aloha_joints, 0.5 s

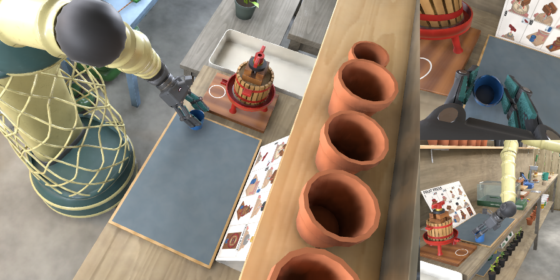R joints 107 -3 41 120 -148 -69 -39, 629 126 65, 73 11 -67, 14 -99 0, 56. Torso joints 775. Base. Camera 962 -488 1010, -22 49 -84, 86 51 8
[1.870, -0.045, 0.715, 2.091, -2.576, -1.201, -0.673, 0.50, 0.775, 0.000, 0.000, 0.000]

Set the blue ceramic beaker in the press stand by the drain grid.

[1.897, -0.050, 0.732, 2.102, -2.548, -1.197, -0.678, 0.41, 0.776, 0.000, 0.000, 0.000]
